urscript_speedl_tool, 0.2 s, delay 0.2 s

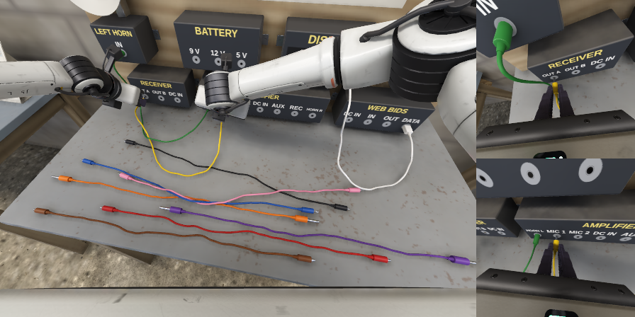R -45 420 498, -5 75 66, 96 21 -17, 13. L -336 420 551, -4 75 66, 96 21 -18, 13. Base. Head 0 54. Camera 479, 0 80 59, 100 0 0

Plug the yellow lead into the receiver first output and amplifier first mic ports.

speedl(in_tool([0.041, 0.000, 0.036, 0.01, 0.02, 0.00]), a=5) # right
rq_move(254) # right
speedl(in_tool([0.040, 0.000, 0.035, 0.03, 0.06, 0.00]), a=5) # left
rq_move(255) # left
set_base([-0.002, 0.000, 0.00])
set_head([0.00, 0.00])
